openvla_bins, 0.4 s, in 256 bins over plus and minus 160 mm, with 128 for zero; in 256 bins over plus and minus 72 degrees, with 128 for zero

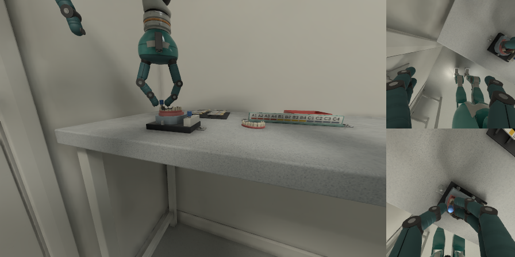R -81 -73 328, -1 97 24, 97 -6 24, 13, tips 0 -15 146, 12 15 146, -12 15 146. L -267 -169 204, 0 97 24, 99 -2 10, 126, tips 0 75 145, 12 -74 147, -12 -74 147. Base. Camera 78, 0 -97 -24

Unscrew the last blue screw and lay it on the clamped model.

129 128 128 127 145 132 7 128 130 127 128 122 128 128 122 128 128 128 128 128 128 128 255 128 128 128 128 128 128 128 128 128 128 128 128
